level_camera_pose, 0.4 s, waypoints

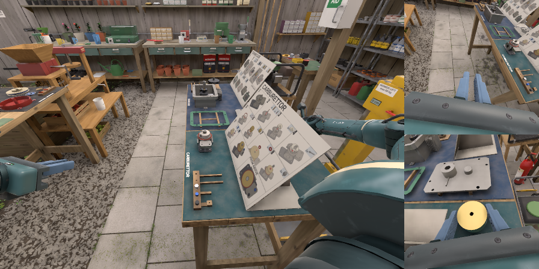R 387 472 672, -21 60 77, 96 -1 27, 59. L -355 320 290, 22 57 79, 96 0 -27, 12. Base. Camera 513, 0 61 79, 100 0 0
R597618418479560577596499527059 L411580322522557579596500473012 B500500500

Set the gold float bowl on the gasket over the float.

R594581430473553581595500531056
